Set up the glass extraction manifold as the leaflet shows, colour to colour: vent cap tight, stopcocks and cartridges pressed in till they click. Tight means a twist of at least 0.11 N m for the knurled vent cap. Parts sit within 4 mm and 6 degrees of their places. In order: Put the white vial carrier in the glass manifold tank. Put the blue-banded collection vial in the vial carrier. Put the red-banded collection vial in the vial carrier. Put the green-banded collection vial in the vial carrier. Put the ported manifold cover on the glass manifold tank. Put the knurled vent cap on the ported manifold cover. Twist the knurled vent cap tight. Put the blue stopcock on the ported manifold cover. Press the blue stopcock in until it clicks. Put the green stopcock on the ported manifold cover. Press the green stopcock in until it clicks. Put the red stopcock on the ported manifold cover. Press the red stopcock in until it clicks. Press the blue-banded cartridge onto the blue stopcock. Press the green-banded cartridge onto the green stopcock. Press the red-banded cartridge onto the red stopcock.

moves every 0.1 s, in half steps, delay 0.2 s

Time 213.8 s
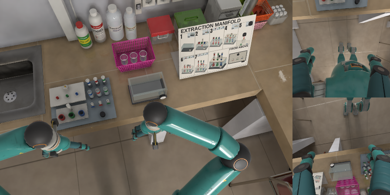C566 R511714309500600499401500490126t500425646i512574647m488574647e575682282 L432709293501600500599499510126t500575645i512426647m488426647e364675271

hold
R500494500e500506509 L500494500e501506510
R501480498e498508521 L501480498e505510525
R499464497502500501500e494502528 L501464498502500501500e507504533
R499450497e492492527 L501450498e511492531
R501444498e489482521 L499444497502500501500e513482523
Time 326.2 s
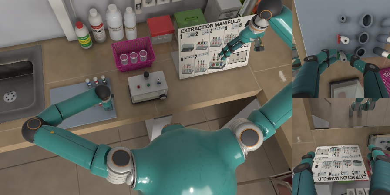C566 R602693389499600499403499477126t500425646i512574647m488574647e654669349 L455779369496598521479478595018t500518646i512483647m488483647e406697308

Lt500492497i500505498m500505498
Lm500505498
hold
hold
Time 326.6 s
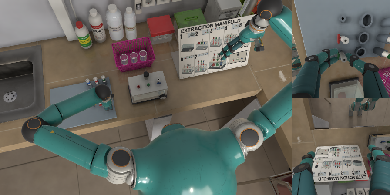C566 R602693389499600499403499477126t500425646i512574647m488574647e654669349 L455779369496598521479478595016t500518646i512484646m488484647e406697308

L500478500i500505498
L500452500
L504426500
L510412503
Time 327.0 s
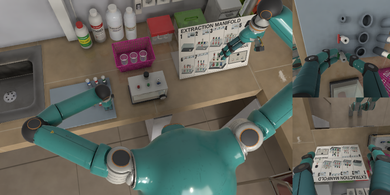C566 R602693389499600499403499477126t500425646i512574647m488574647e654669349 L455778369496598521479478595016t500517646i512484647m488484647e406696308

L520406506
L534408509497500501500
L552418512e526468544
L569434519
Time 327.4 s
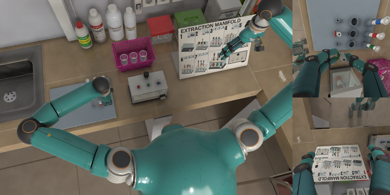C566 R602692389499600499403499477126t500425646i512574647m488574647e654669349 L457760370496598522479478595016t500517646i512484646m488484647e406689306

L583458522498500499500
L591476524496498498500
L596492524
L598498525498500499500e567498582
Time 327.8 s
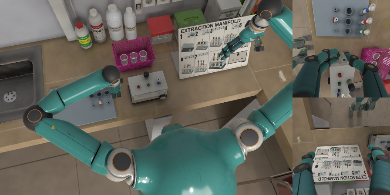C566 R602692389499600499403499477126t500425646i512574647m488574647e654669349 L471745373496598520480479596016t500517646i512484646m488484647e413684318

L599500526498500499500e575494577
L597502527498500499500
L590506523498500499500
L578508519498500499500
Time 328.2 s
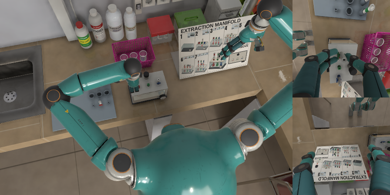C566 R602692389499600499403499477126t500425646i512574647m488574647e654668349 L492744379496598518478482596016t500517646i512484646m488484647e427684336

L553514515
L527518508
L510514503
hold
